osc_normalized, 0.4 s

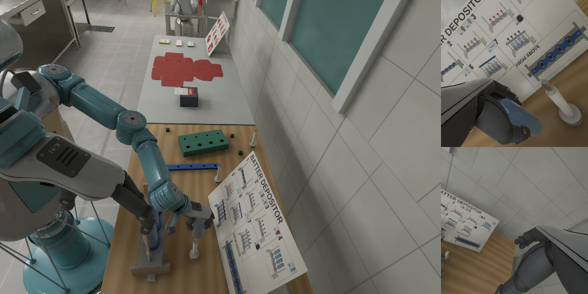R 553 -250 543, 0 0 -100, 100 0 0, 96, tips 15 -12 123, 21 106 124, 4 106 125. L 651 7 65, 0 0 -100, -90 -44 0, 36, tips 15 -19 125, 24 -70 126, 7 -70 126. Base. Camera 707 -406 856, -4 73 -69, 98 16 11

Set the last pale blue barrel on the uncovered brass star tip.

[0.000, 0.000, 0.000, 0.000, 0.000, 0.000, -1.00, 0.000, 0.000, 0.000, 0.000, 0.000, 0.000, 0.000, 0.000, 0.000, 0.000, 0.000, 0.084, 0.000, 0.000, 0.000, 0.60, 0.006, -0.072, -0.018, -0.009, 0.017, -0.007, -0.003, 0.018, -0.012, 0.000, 0.000, 0.000]
